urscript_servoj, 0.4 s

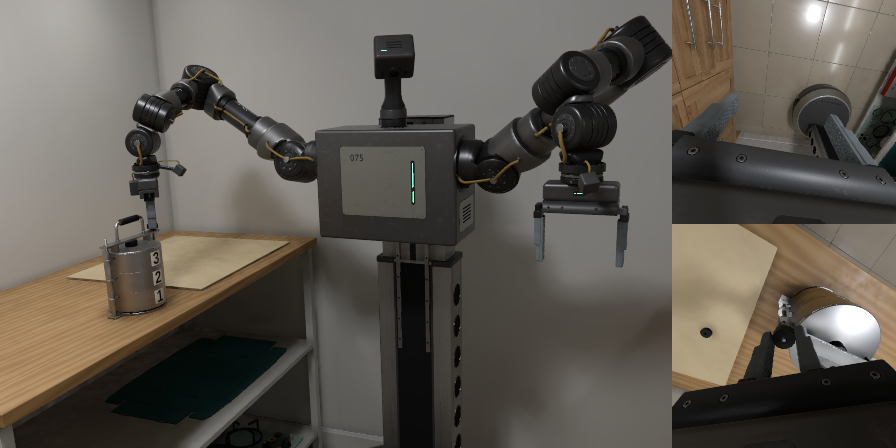R joints 13 124 -19 120 -70 27 161, 291 -577 1046, 0 0 -100, 72 69 0, 27. L joints -27 132 25 105 -70 33 130, 451 475 1083, 0 0 -100, 0 -100 0, 110. Torso joints 695. Base. Camera 1528 587 1368, -87 -45 -21, -45 89 -4
servoj([0.2225, 2.1598, -0.3309, 2.0888, -1.2133, 0.4631, 2.8137]) # right
rq_move(194) # right
servoj([-0.4629, 2.3067, 0.4344, 1.8382, -1.2295, 0.5779, 2.2726]) # left
rq_move(0) # left
set_torso([0.695])
set_base([0.000, 0.000, 0.0000])

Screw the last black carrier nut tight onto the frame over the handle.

servoj([0.2228, 2.1524, -0.3234, 2.0861, -1.2234, 0.4615, 2.9434]) # right
rq_move(159) # right
set_base([0.000, 0.000, 0.0002])
